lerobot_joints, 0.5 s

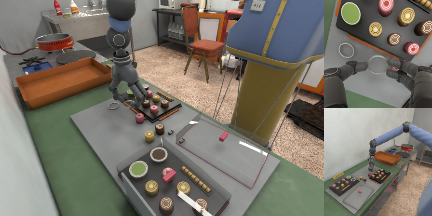R joints 109 26 -124 95 -63 14 41, 820 -140 78, 1 0 -100, -45 89 0, 44, tips 0 -36 160, 15 31 160, -15 31 160. Torso joints 660. Camera 1048 423 490, -46 -66 -60, -81 59 -2
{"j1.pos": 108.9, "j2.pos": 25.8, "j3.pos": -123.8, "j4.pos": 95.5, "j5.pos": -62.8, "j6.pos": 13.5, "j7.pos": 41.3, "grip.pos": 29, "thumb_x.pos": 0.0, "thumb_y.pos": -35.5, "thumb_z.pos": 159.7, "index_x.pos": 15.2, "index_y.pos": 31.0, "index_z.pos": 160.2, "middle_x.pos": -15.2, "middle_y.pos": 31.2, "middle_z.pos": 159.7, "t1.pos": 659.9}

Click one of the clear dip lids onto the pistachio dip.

{"j1.pos": 110.7, "j2.pos": 37.5, "j3.pos": -125.0, "j4.pos": 105.3, "j5.pos": -64.6, "j6.pos": 9.8, "j7.pos": 24.4, "grip.pos": 19, "thumb_x.pos": 0.0, "thumb_y.pos": -33.1, "thumb_z.pos": 158.9, "index_x.pos": 15.2, "index_y.pos": 28.6, "index_z.pos": 159.4, "middle_x.pos": -15.2, "middle_y.pos": 28.7, "middle_z.pos": 159.1, "t1.pos": 659.6}
